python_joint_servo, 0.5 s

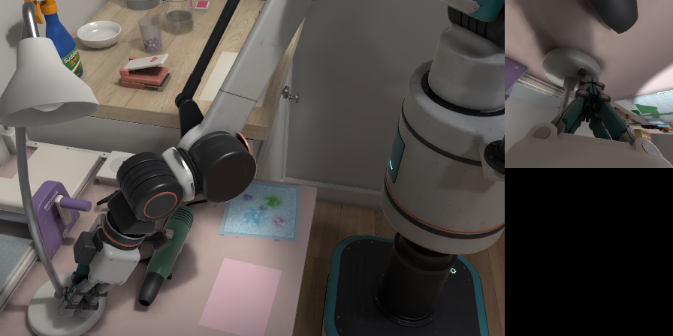R joints -44 58 146 -7 55 12, 634 548 55, 47 32 -82, -56 83 1, 0. Torso joints 108. Camera 278 893 724, 16 -72 -68, -98 -22 0
arm.servo_j([-0.766, 1.019, 2.550, -0.117, 0.966, 0.215])
arm.gripper.move(0.000)
torso.move(0.108)

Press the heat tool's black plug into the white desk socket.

arm.servo_j([-0.736, 0.840, 2.593, -0.116, 0.985, 0.226])
arm.gripper.move(0.015)
